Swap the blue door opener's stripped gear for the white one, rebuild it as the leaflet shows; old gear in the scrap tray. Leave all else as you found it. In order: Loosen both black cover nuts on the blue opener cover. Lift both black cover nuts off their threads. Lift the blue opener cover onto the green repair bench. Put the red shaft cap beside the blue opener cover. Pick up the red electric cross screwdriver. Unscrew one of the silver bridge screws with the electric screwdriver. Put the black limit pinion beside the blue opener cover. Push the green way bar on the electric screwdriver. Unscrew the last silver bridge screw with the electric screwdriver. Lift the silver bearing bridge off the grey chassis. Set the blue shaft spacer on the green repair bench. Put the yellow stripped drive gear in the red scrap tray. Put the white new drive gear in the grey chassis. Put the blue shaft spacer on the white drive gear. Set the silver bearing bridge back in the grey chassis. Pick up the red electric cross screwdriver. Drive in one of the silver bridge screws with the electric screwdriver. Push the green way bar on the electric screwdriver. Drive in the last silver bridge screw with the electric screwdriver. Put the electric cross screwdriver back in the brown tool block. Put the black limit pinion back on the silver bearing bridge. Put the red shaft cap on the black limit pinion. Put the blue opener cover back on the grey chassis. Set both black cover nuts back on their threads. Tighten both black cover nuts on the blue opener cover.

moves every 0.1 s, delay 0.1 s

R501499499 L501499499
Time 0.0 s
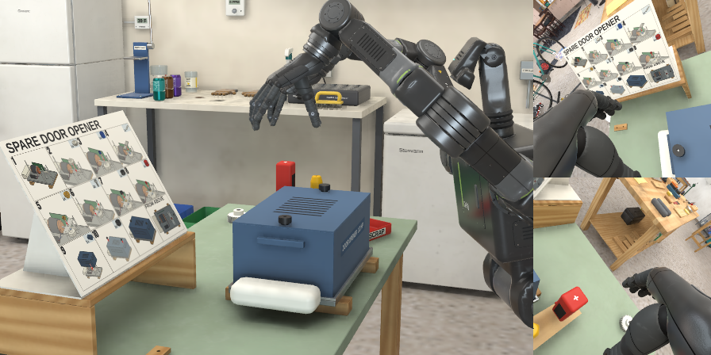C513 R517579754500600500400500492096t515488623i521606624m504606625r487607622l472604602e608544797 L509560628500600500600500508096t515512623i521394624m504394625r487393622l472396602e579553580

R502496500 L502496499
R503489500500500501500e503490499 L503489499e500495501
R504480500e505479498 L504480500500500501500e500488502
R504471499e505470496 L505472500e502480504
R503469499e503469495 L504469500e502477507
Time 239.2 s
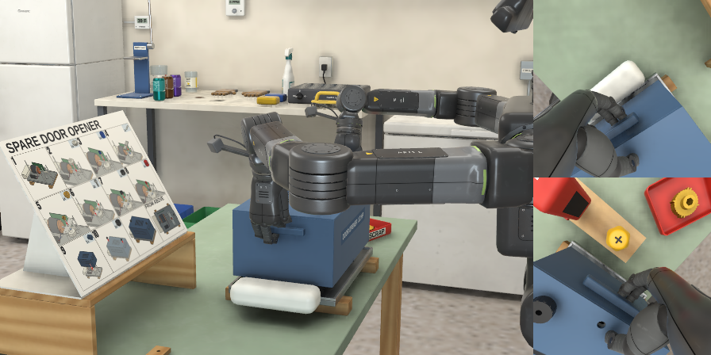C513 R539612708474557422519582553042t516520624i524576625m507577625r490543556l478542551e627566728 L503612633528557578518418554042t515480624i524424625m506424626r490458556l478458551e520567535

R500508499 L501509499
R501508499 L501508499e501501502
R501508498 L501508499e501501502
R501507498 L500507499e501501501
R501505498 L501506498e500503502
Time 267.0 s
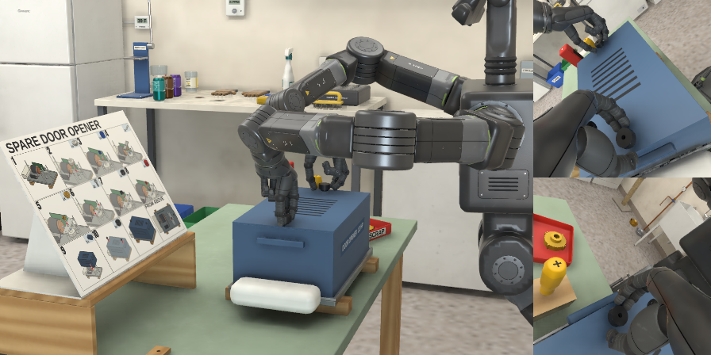C513 R533609705499600500589501545034t515522624i523571625m506571626r490540566l479539560e559539745 L509610634501600499493499400035t515478624i524428625m506428625r490460566l479461559e551555549

R501499501500452500500 L501498502501454501500
R501499501500452500500e503488495 L502498502501457501500
R501499501501451500500 L502499502500458500500
R501499501501452500500 L501498501500458500500e500488503
R501499500500454500500 L501498501500458500500
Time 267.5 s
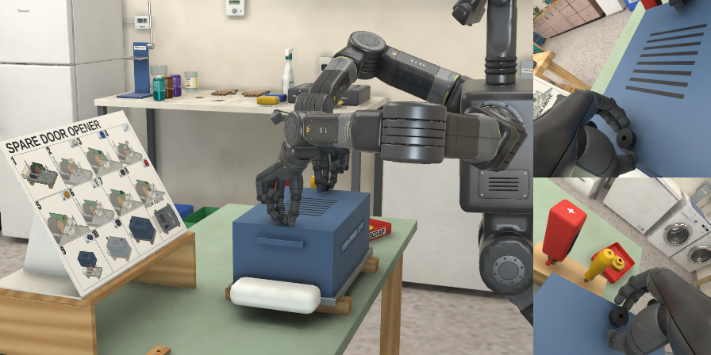C513 R533609705500600500527500596034t515522624i523571625m506571626r490540566l479539560e561534744 L509610634501600500563500422035t515478624i524428625m506428625r490460566l479461559e556550546

R501499501500454500500 L501498501500456501500
R501499501500452500500 L501499501500452500500
R502499501500450500500 L500499501500448500500e472482534
R502499501499446500500e521493531 L501499501499443500500
R501499501499443500500 L501498502499439500500
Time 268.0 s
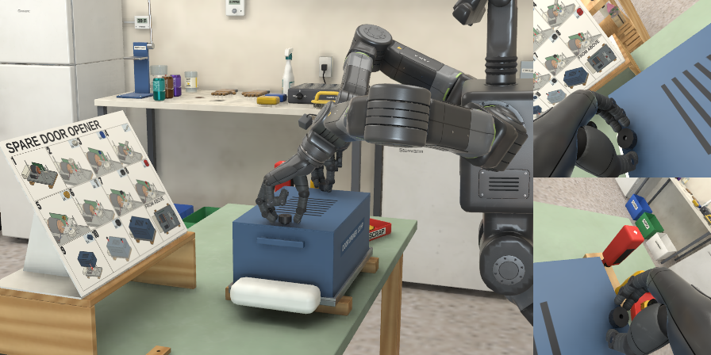C513 R533609705500600501449500586034t515522624i523571625m506571626r490540566l479539560e567531755 L509610634501600501599500490035t515478624i524428625m506428625r490460566l479461559e546542558

R501499501500442500500 L501498502499439500500e466485559
R502499501500445500500t500502500i500498500m501497499 L501499501499442500500t500497500i500502500m500503500
R502499501500463501500t500508500i500493500m501491499 L501500501499461500500t500492500i500508500m500509500
R502500501t500511500i500489500m500489500 L502500500499482499500t500488500i500511500m500512500
R502500499t500510500i500493500m500496500 L502500499t500498500i500501500m500501500
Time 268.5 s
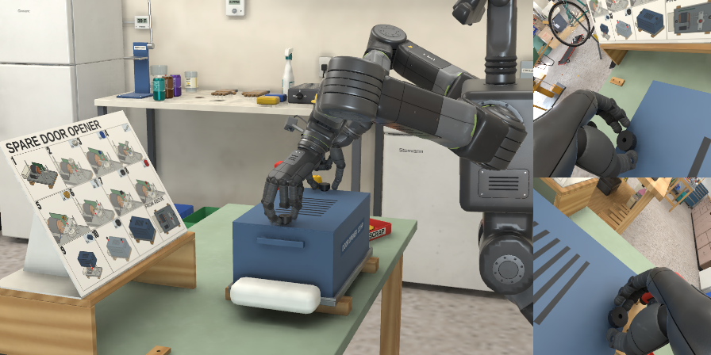C513 R533609706499600501403499523025t515526624i523567625m507565625r490540566l479539560e578533771 L508609635499600501574500567025t515473624i524433625m506434626r490460566l479461559e535539577

R502499498500504500500t500499500i501500500 L502500498500504499500t501490497i499502499m500504497r500500498l500500499
R501500499499523499500t501509497i499496498m500495497r500500499l500500499e486494480 L501500499500523500500t502480493i499506497m499508495r500500497l500500497e509499483
R501500499499543499500t503519493i498489496m499489495r500500497l500500497 L501499499500544500500t501485495i499505498m499506497
R500499499500557500500t504526490i498485495m499486494l501500497 L500499498500558500500t501485495i499505498m500507497r500500497l501500497e529509447
R500499498501559500500m499488495r500500497 L500499498500561500500t501483494i499507498m500508497r500500497l501499498
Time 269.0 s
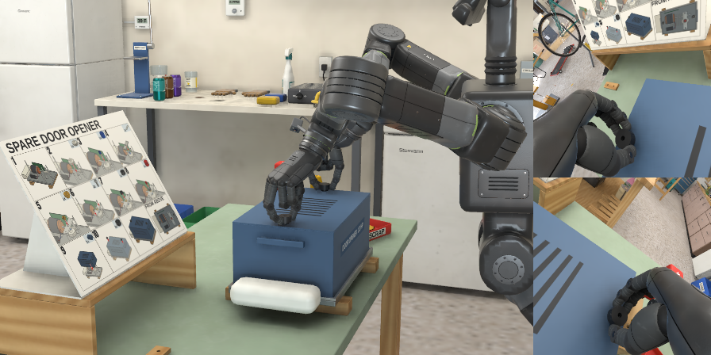C513 R534610706500600499417500555019t514529624i524564625m506562624r490540564l478539558e571531761 L509610635501600500593500537019t516470624i523435624m506435624r490460563l479460557e541540566

R500499499501557500500t504525491i498485495r500500497l501501498 L500498499500559500500t500480493i499508498m500509497l501499498
R500498500501554500500t505525491l501500498e480505468 L500498500501556500500t500477491i499510497m500510496r500500497l500500498e534521456
R500498500500551500500r500500497l500500498 L500498500501551501500t499477491l500500498
R500499501500550500500r500500497l500500498 L500498500501548501500t499476491i499512496m500512495r500499497l500500498
R500499501500549500500 L500499500501545500500l500499498
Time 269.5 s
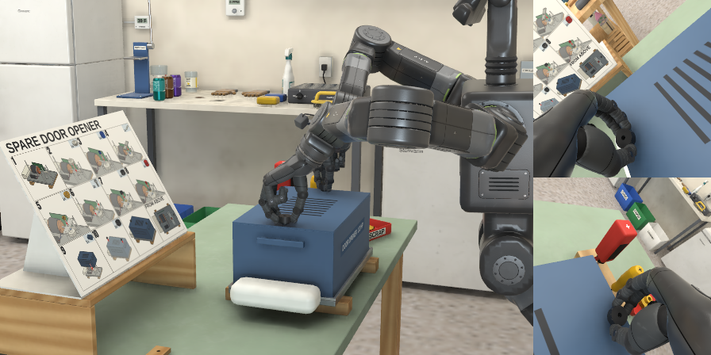C513 R534610705500600500492500600018t513530624i524564625m505561624r490540560l479540555e562534747 L509610635500600499585499447018t517469623i524435624m506436624r490460559l479460553e555549547

R500498501500549500500r500501497l500501498 L499498501501542500500
R500499501500550500500e494508493 L500498501501542500500r500499498l500499499
R500499501500549500500 L500498501501542500500
R500498502500548500500t506526490r500501499l500501499 L500498501501543500500
R500498502500548500500 L500498501501545499500r499499499l500500499
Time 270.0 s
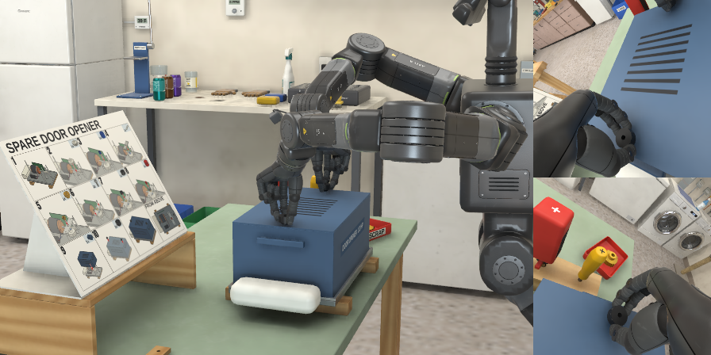C513 R534610705500600500560500580017t514530624i524563625m505561624r490541557l479541552e559537744 L509610634500600499537499407018t516469623i524436624m507436624r490458557l478459552e555552546

R500499502500551500500 L500498501500551499500
R501499502500554500500r499501499l500500499 L501498501500556500500e470504529
R501498503500558500500e510502524 L501498502501559500500
R501498503500559500500 L501498502501561499500
R502498502500560500500 L502498502500562499500e466501547
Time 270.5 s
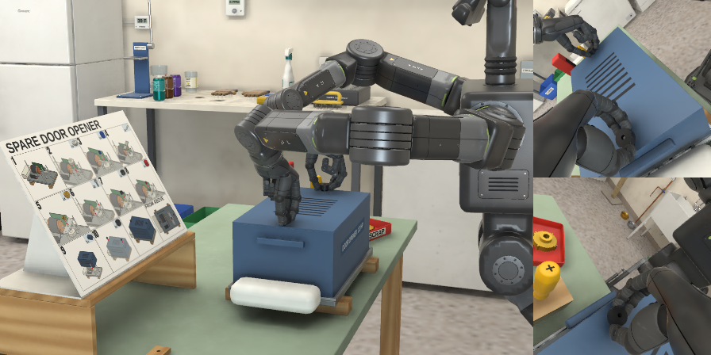C513 R533610705500600501600500498017t514530624i524563625m505561624r490542556l478542551e562541754 L508610634499600500446500416018t516469623i524436624m507435624r490458556l478459551e540554560

R502498502499560500500 L502498501499563500500
R502498502499561500500 L502498501499563500500e474496549
R503498502499555500500t505519494i498489497m500493497r500501500 L502498501499557499500t500483495i498508498m499509497
R503498501500536500500t501505499i499497499m500498499r500501500 L502498501499537499500t500495499i499502500m500503500
R503498501500516500500t500499500i500501500m500501500r500499500 Lt500501500i500499500m500499500
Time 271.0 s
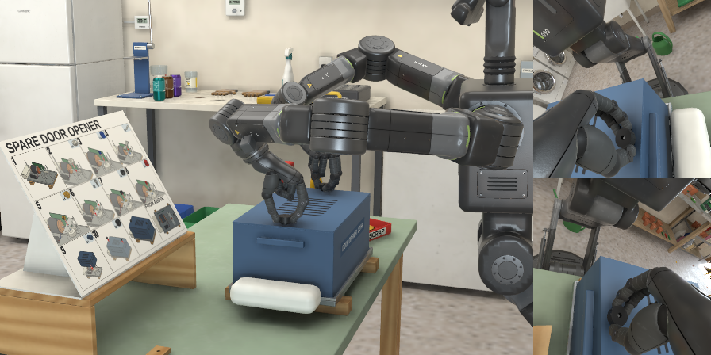C513 R533610705500600501563501422018t514530624i524563625m505561624r490542556l478542551e572539768 L508610635500600500400500492018t515469624i524436624m506435625r490458556l478459551e531554577

Rt500499500i500501500r500499500 L502498500i501499500
Rt501499500i500502500m500501500 L502498500500500500500t500501499i501498499m500498499
Rt501499500i500503500m500502500 Lt500501500i500497500m500497500
Rt502495500i500506500m500507500r500500502l500499501 Lt500505500i500495500m500495500r500501502l500501501
Rt502494500m501508500r500500504l500499503 Lt499506500i499497501r500501504l500501503
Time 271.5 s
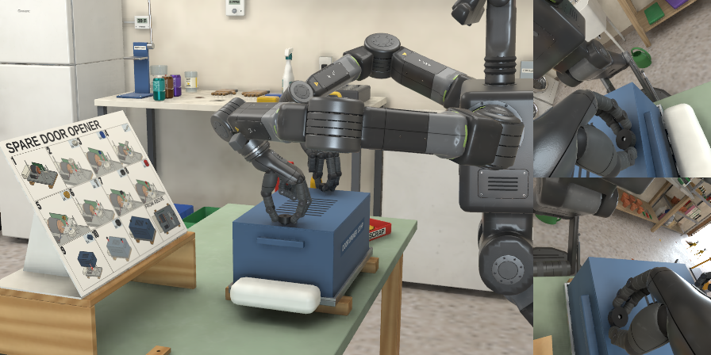C513 R534610705500600501551501414025t513526624i524567625m505565625r490542556l478541551e575538770 L509610635500600500400500506025t516473624i524433624m506432625r490458556l478459551e529554580

Rt501496500r500497504l501498504 Li499497501l501502506
Rt501499500r500499506l501499505 Lr500501506
R501499500500487500500l501499503 L501500500500486500500l501500502
R501499500500466500500e479505478 L501500500500463500500t500500501r500501505l500500502e510500477
R501499499500448500500r500500502l500500502 L501499499500445500500r500500502
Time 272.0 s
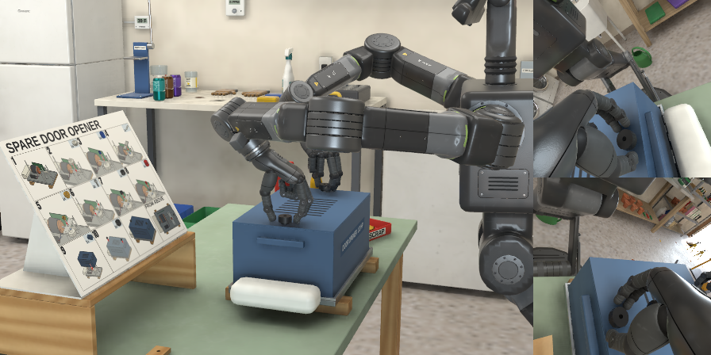C513 R534609706500600500560500420035t515522624i524571625m506572625r490540563l479539556e572539767 L509610635500600500400500495034t515478624i523429625m506429625r490460563l479460556e531554577

R500499498500441500500r500500502 L500498498500439500500r500500502l501501502
R501500499500440500500r500500502 L501499498501438500500l501500502e529501453
R501499500501441500500l501500502 L501498500501438500500
R502499501501441500500 L502498501500438500500
R502499501501441500500e489495471 L502498501500439500500e535498461
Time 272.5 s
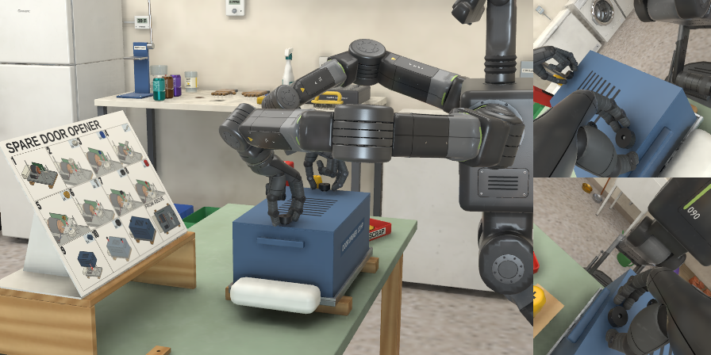C513 R533609705500600500600500502035t515522624i524571625m506572625r490540566l479539559e561541751 L508610634500600500450500413034t515478625i523429625m506429625r490460566l479461559e544554556

R501499501500444500500 L502498501501443501500
R501499501501448500500 L501498501501448501500e527492477
R501499501501451500500i499501500 L502498502501453501500
R501499501501452500500 L501498502500456500500
R501499501500452500500 L502499502500459500500
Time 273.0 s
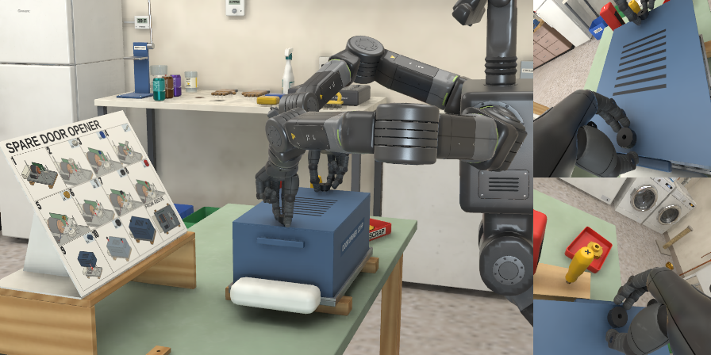C513 R534610705500600500561500579035t515522624i524571625m506572625r490540566l479539560e559538744 L509610634500600500536500407034t515478625i523429625m506429625r490460566l479461559e556551546

R501499500500452500500e506488503 L501499501500459500500
R501499500500452500500 L501499501500457500500
R501499500500453500500 L501498501500456501500
R502499501500452500500 L501498501500452501500
R501499501500449500500 L501498501500448500500
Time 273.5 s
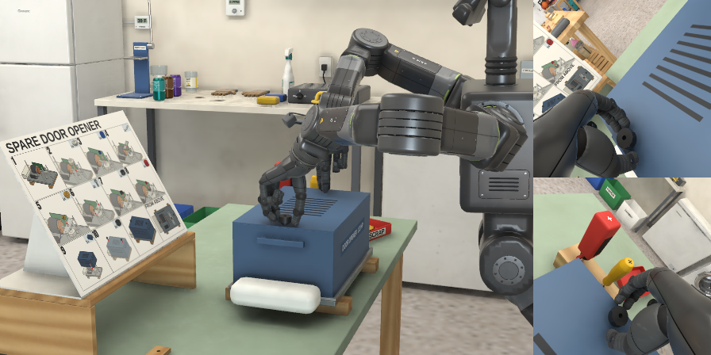C513 R533610705500600500485500599035t515522624i523572625m506572625r490540566l479539560e563533749 L509610634500600500588500452034t515478625i523429625m506429625r490460566l479461559e553547549

R501499501500447500500e519492529 L500499502500444500500e466481543
R501499501500444500500 L501499502499440500500
R502499501499442500500 L501499501499438500500e465481558
R502500501499443500500t500501500i500499500m500499500 L501499501499439499500t500497500i500501500m500501501
R501499501500458500500t500507500i500493500m500494500 L501500501499456499500t500492500i500507500m500506501
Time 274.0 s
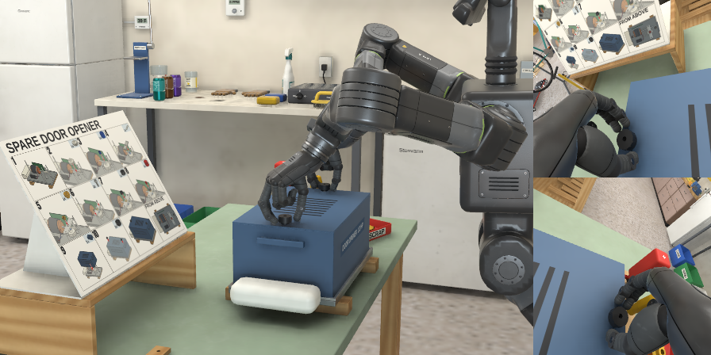C513 R533610705500600500412500548035t515522624i523572625m506572625r490540566l479539560e575533767 L509609635500600501590500544034t515478625i523429625m506429625r490460566l479461559e537540572

R501499500500480501500t500511500i500489500m500489500 L501500501498478499500t500488500i500511500m500511500
R500499499t500511500i500490500m500489500 Lt500494499i500503500m500503499
R500499498499502500500t500505499i500498499m500499499 L501500498500501500500t501485495i499506498m500506497r500500498l500500498
R501500499500518499500t502515495i499494497m500497497r500500497l500500498e488494484 L501500498500519500500t502475490i499509496m499510495r500500497
R501500499500539500500t504525490i498489495m499492495 L501500499500541500500t502472489i498512496m499512495l501500497e517504465
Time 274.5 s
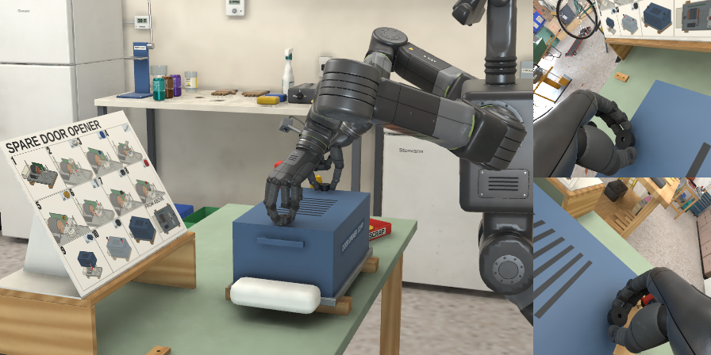C513 R533609706500600500403499523021t514528625i524564626m506564625r490540566l479539560e578534772 L508610635500600500574500568021t515471625i523436625m506434625r490460565l479461559e534540577

R500499499501555500500t504525490i498488496m499490496r500500497l501500497 L500499498500557500500m499513495r500500497
R499499498501560501500t504525491i498485496m500490497r500500497 L500499497500561500500m500513495r500500497l501499498e534515442
R499498499501558500500l501501498 L500499497500560500500l500500498
R499498500500555500500t505525491r500500497l500500498e480504467 L500499498500558500500t499474490m500511496r500500497l500500498
R499499501500552500500t506525490r500500497l500500498 L499499499501553501500
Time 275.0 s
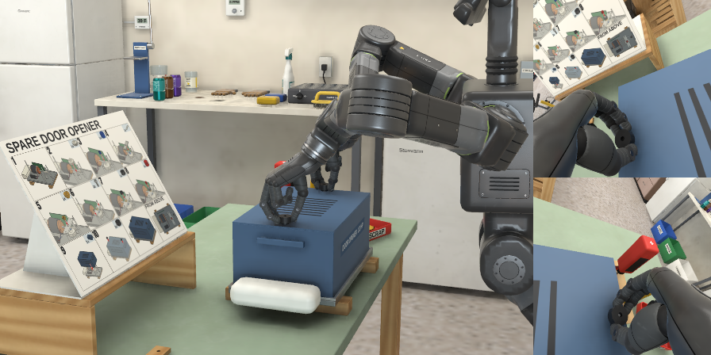C513 R534610705500600500449500586018t513531624i524564625m506563624r490540562l479539556e566533754 L509610635501600500600499491017t518469624i523437625m506436624r490460561l479460555e546544557

R499499501500550500500 L499499499501548501500t498474490r500499497l500499498
R499499501501549500500t507526490m499490496r500501497l500501498e491502480 L498499499501545501500e516509484
R499499501500549500500e495496482 L498499499501543500500
R499499501500550500500 L498499500501542500500t497475490r500499498l500499498
R499499502500549500500t508526490i497486495r500501499l500501498 L498499500501542501500
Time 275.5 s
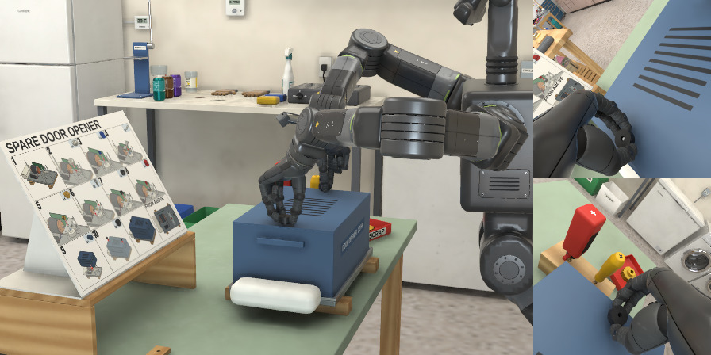C513 R534610705500600500536500593017t513531624i524564625m506562624r490541557l479540553e560534742 L509610635501600500558499418017t518469624i523437625m505436625r490459558l478459552e556551546

R499499502500548500500 L498499500500543501500
R500499502500548500500 L498499501501545501500t496475490m501512495r500498499
R500499502500551500500m500491496r499501499 L498499501500550500500
R500499502500555500500 L498499501501556500500
R500499503500557500500 L498499502501560500500e466504536
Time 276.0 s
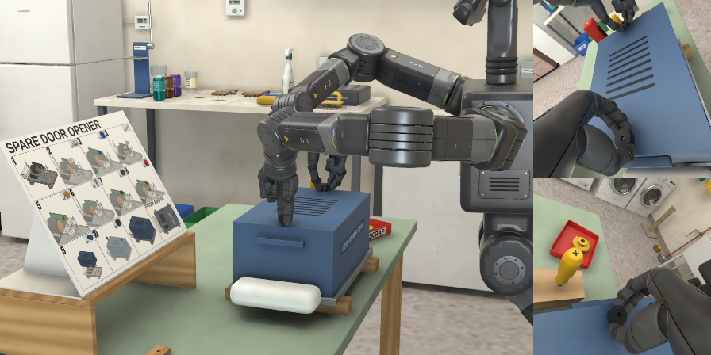C513 R533610705500600501592500538018t516530624i523565625m506562624r490542556l478541551e560539747 L509610634500600499486499401018t516468624i523437625m507435625r490457556l478459551e547555552

R501499503499560500500 L498499502501562500500
R501499503499560500500 L499498503500562500500e466499547
R502499503499560500500 L500498503500562500500
R502498502500560500500 L500498503500563500500e473497550
R502498502500558500500t504521493i499488496m500494498 L501499503501560500500t498480493i499509497m499511496
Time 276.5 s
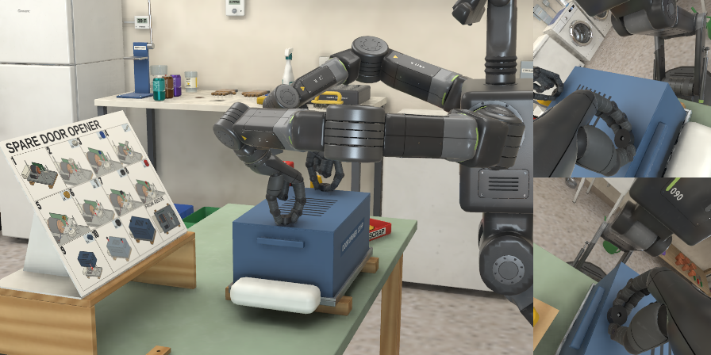C513 R533610705500600501589501454018t516530624i523565625m506561624r490542556l478541551e566539759 L509610634500600500413500450018t515468624i523437625m507434625r490457556l478459551e535555569

R503498501499541500500t501508498i499495499m500498499 L501498503501542500500t499492498i500504499m500504499
Rt500499500i500501500m500501500 L502498503500521500500t500501500i500499500m500499500
Rt501499500 Lt500501500
R502499500500501500500t502499500i500502500m500501500 Lt499501500i499498500m500498500
R502499501t502499500i500503500m500502500 Lt499501500i499498500m500497500
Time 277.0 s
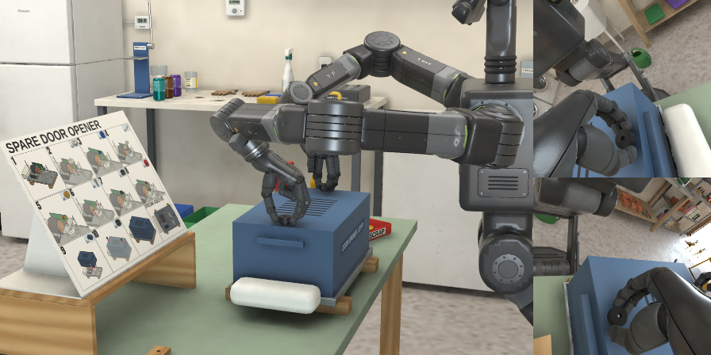C513 R533610705500600500551500414022t514527624i523566626m506563624r490542556l478541551e575537770 L508610634500600500400500506022t516471624i524435625m507433625r490457556l478459551e529555580

Rt501496500i500505500m500505500r500500501l500500501 Lt499505500i500495500m500495500r500501501l500500501
Rt501494500m500508500r500500503l500500503 Lt499507500i500493500r500502504l500501503
Rt500495500i500503500m500507501r500499503l500499503 Li500495500m500498500l501503504
Rt500498500m500503501r500498507l501498505 Lt500502500i500498500r500502506l501502505
R500499500500490500500l501499503 L501500500500490500500r500500504l500501503
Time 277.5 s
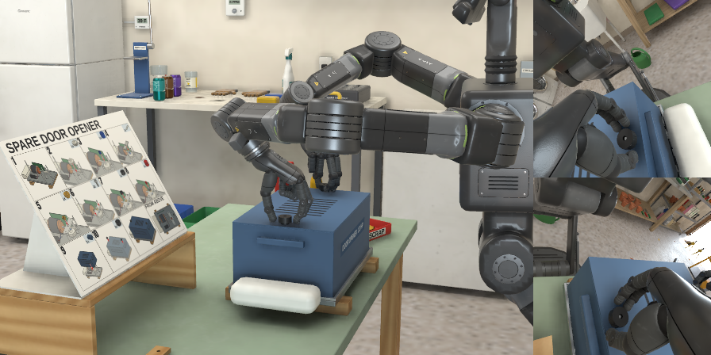C513 R533610706500600500550500414035t515522624i523571626m506571625r490542559l478541554e575537770 L509610635500600500400500506035t515478624i523428625m507428625r490459559l478461554e529555581

R501499500500469500500r500500504l500500503 L501500500500468500500r500500503l500500502e508500480
R501499499500451500500r500500502l500500502 L501499499500449500500r500500502l500500502
R501499498500442500500r500500502e470507462 L500498498501439500500r500501503e523499455
R501498498501441500500l501500501 L501498498501438501500r500500502l501500502
R502499499501441500500l501500501 L501498499500438501500r500500502
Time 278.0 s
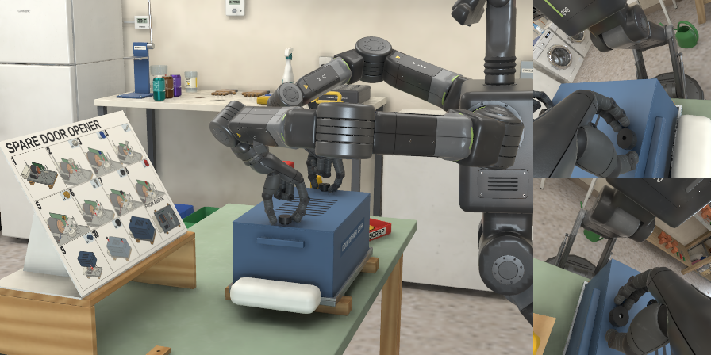C513 R533610705500600500592500460035t515522624i523571626m506571625r490540565l478540558e564540757 L508610635500600500417500444034t515478624i523428625m507428625r491460565l478461558e537555565

R502499501501440500500 L502498500500438500500l500500501e535499455
R501499502500442500500 L501498501501439500500l500500501
R501499501501444500500l500499501 L501498502501442500500
R501500501501449500500 L502499502501448501500e527491477
R501499500501452500500e499491487 L502498501501453501500
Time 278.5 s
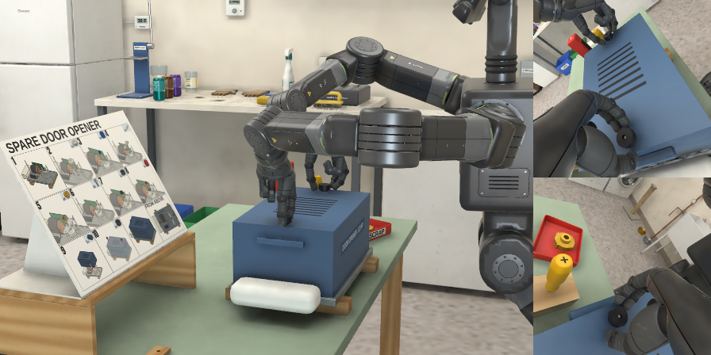C513 R533610705500600500585500552035t515522624i523571626m506571625r490540566l479539559e559539745 L508610635501600499502499400034t515478624i523428625m507428625r491460566l479461560e552553548

R501499501500453500500 L501498501501457501500
R501498501500452500500 L501498501501459500500
R501499501500452500500 L502499501500459500500e503498498
R501499501501452500500 L502499501500458500500
R501499500500452500500 L501498502500456500500
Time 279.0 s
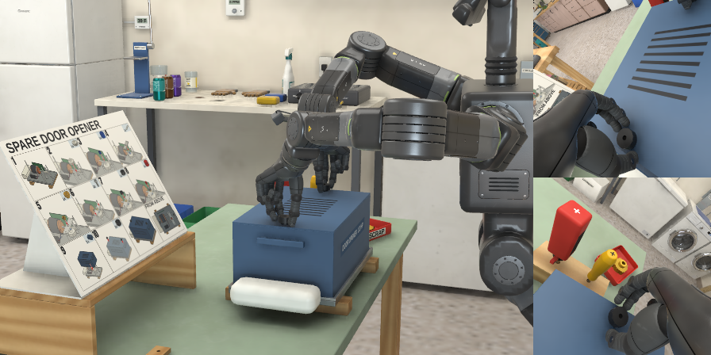C513 R533610705500600500522500598035t515522624i523571626m506571625r490540566l478539560e561535745 L509610635500600500567500426034t515478624i523428625m507428625r491460566l479461560e556550546

R502499500500452500500e511489514 L500498501500453500500
R501499501500450500500 L500498502499449500500
R502500502500448500500 L501499502499445500500
R501500501500445500500 L501500502499441500500e463481550
R501499501499443500500 L501499501499439500500
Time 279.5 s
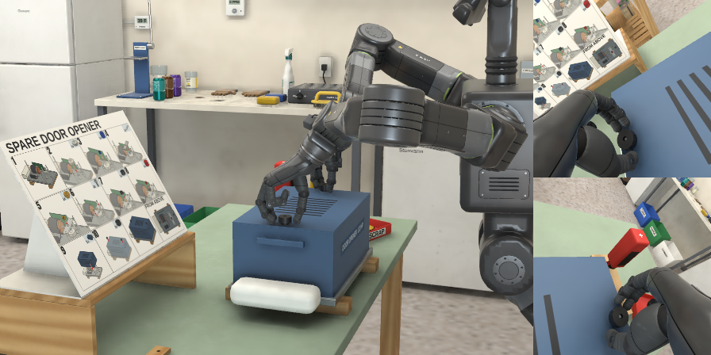C513 R533610705500600501449500586035t515522624i523571626m506571625r490540566l478539560e566531753 L509610635501600501599499489034t515478624i523428625m507428625r491460566l479461560e547546555

R501499500499441500500e534502546 L501499501499438500500e468485558
R502499501500453500500t500505500i500494500m501494500 L501499501499450500500t500494500i500505500m500506500
R502498500500474501500t500511500i500488500m501489500 L502499500499472500500t500489500i500510500m500511500
Rt500511500 L502500498499490499500t500489500i500511500m500511500
R501499498t500507499i500496499m500497499l500500499 Lt500497499i500501500m500501499
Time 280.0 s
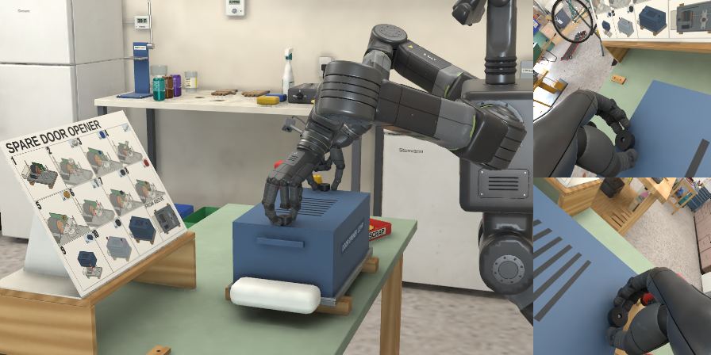C513 R533610706500600500403500523022t515528625i524564626m507564626r490540566l478539560e578532771 L508610635499600501574500568022t515472625i524435625m507434626r491460566l479461560e534540577

R501500499500513500500t501514495i499494497m499495496r500500497l501501498 L501500499499513499500t501487495i499502498m499505496r500500498l500499498
R501500500500533500500t503523491i498490495m499490494l501501497 L501500499500535500500t502476491i499506497m499509495r500500497l501500497
R500499499500551500500t503526490i498487495m499488494r500500497 L500499499500553500500t502474490i499510496m499512495l501500497e525506451
R500498499500559500500t503526490i498486495m499488495r500500497l501500498e469496454 L500498498501560500500t501475491i499511497m499513495r499500497l501500497
R499498499500558500500l500500498 L500498498500560501500t500475490r499500497
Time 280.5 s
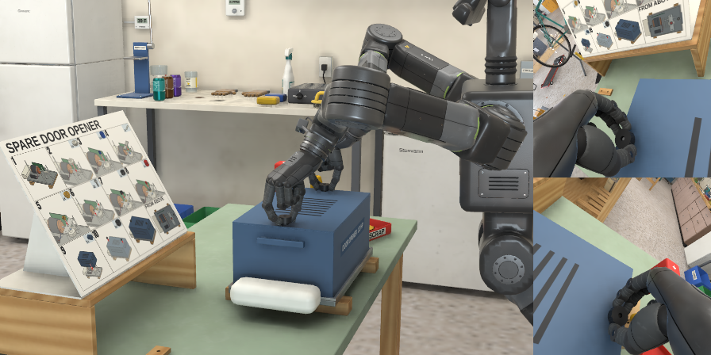C513 R534610706500600500417500556018t515530624i524564625m506563624r490540563l479540557e572532762 L509610635501600500593499536019t517469624i524436624m506435624r491460563l479461557e539542567

R500498500501556500500r500500497l500500498 L500498499501558501500l500500498
R500498501501553500500l500500498 L500499499501555501500t498474490r500500497l500500498
R500498501500550500500r500501497l500501498 L499498499501550501500e526513474
R500498501500549500500 L499498499501546501500t497475490i498511496r500499497l500499498
R500498501500549500500t505525490r500501497l500501498e492507487 L499498500501543501500
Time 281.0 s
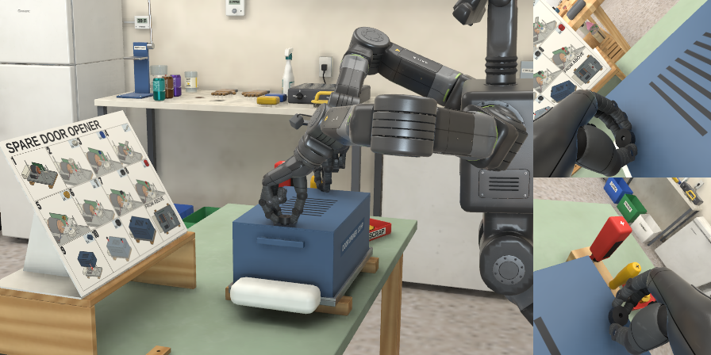C513 R533610705500600500501500600018t514531624i525563625m505563624r490541559l478540553e561535746 L509610635501600500580499440018t518469624i524436625m505436624r490460559l479461553e555550546

R500498501500548500500 L499498500501541500500
R501498501500548500500 L498498500501542500500m501512495r500499498l500499499
R501498501500548500500r500501499l500501499 L498498500501544500500
R501498502500548500500 L499498501501545501500
R501498501500550501500 L499498501501550501500
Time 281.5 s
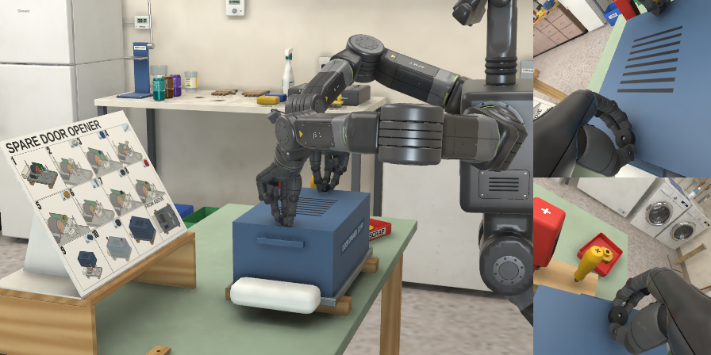C513 R533610705500600501573500569018t515530624i525563625m505563624r490542556l478541551e559539745 L509610634501600500523499403018t517469624i524436625m506435625r490458556l478459552e553553547

R501498501500553501500e505504516 L499498501500555500500t497476490r500498499l500499499
R501498501499556501500 L499498501500559500500
R501498501499558500500 L500498502501561500500
R502498501499560500500 L500498502501563500500e466502545
R502498501500559500500e523496536 L500498502500563500500
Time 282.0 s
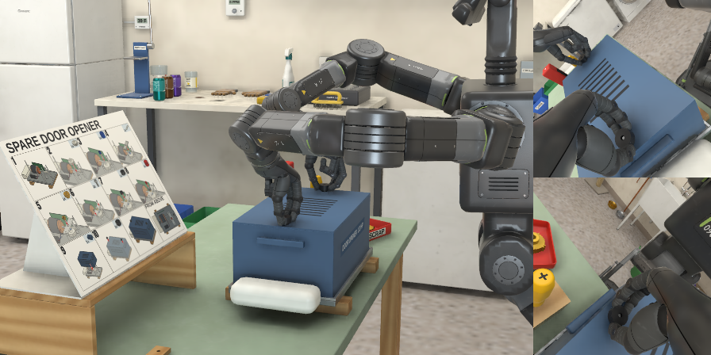C513 R533610705500600501599500484018t516530624i525563625m505562624r490542556l478542551e563541756 L509610634500600500435500424018t515469623i524436624m506435625r490457556l478458551e538556563

R502498501500559501500 L501498503500562500500
R502498501500558501500t503523492i497487496m500490497r500501499 L501498503500561500500t500478492i498510497m500512495e478496546
R502498500499543500500t501511497i498494498m500495498r500501500 L501498502500545499500t500490497i499504499m500506498
R502498500499521500500t500499500i501500500m500501500r500499500 L502497502499524500500t501500500i500499500m499500500
Ri501501500r500499500 Lt500501500i500499500m500499500
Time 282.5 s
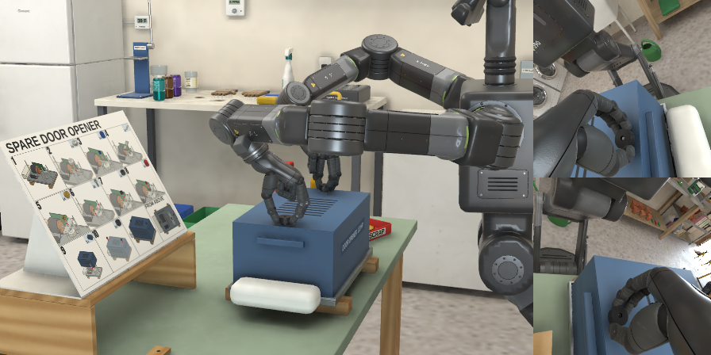C513 R533610705500600501551500414019t515529624i524564625m505563625r490543556l478542551e574538770 L508610634500600500400500504019t515470624i524436624m507434625r490457555l478458551e529555580

Rt501499500i501502500m500502500 Lt499501500i500498500m500498500
Rt501499500i500502500m500502500 Lt499501499i500498500m500497500
Rt500497500i500504500m500504500 Lt499502499i500496500m500496500
Rt500495500i499505500m500506500r500499502l501498504 L501499501t499506500i500495500r500502504l501502503
Rm501505500r500499506l500499503 Li500497501l500501503
